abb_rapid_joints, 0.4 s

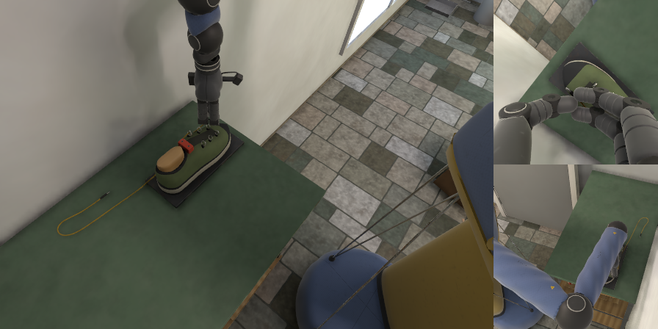R joints 90 56 -107 110 -74 -6 53, 674 -372 121, 0 -1 -100, -1 100 -1, 0, tips 0 -9 158, 15 6 160, -15 4 159. Torso joints 828. Base. Camera 585 218 792, -2 -54 -84, -100 -4 5
MoveAbsJ [90.2,56.3,-107.0,110.3,-74.5,-6.2,52.6], vmax, fine, tool0;
g_MoveTo 0.0;
Set_thumb [0.0,-9.0,158.4];
Set_index [15.2,6.2,159.8];
Set_middle [-15.2,4.3,158.6];
Set_torso [827.5];
Set_base [0.0,0.0,0.0];

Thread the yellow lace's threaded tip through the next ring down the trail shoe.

MoveAbsJ [92.2,53.5,-108.7,108.8,-80.4,-5.8,38.5], vmax, fine, tool0;
Set_thumb [0.0,-6.9,157.4];
Set_index [15.2,2.8,157.8];
Set_middle [-15.2,3.9,158.5];
